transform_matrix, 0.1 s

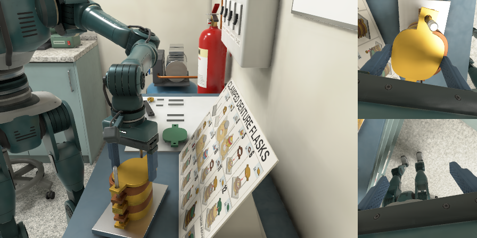R 378 -176 1225, 0 0 -100, 0 -100 0, 110. L 568 113 969, 1 0 -100, -91 -41 -1, 87. Base. Camera 1038 -150 1347, -69 58 -43, 65 76 0
right matrix: 1.000 -0.001 -0.001 0.378 -0.001 -1.000 0.001 -0.176 -0.001 -0.001 -1.000 1.225; gripper: 0.110
left matrix: 0.410 -0.912 0.007 0.568 -0.912 -0.410 -0.002 0.113 0.004 -0.005 -1.000 0.969; gripper: 0.087
base: 0.000 0.000 0.000

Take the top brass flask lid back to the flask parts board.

left matrix: 0.410 -0.912 0.008 0.568 -0.912 -0.410 -0.002 0.113 0.005 -0.006 -1.000 0.986; gripper: 0.077
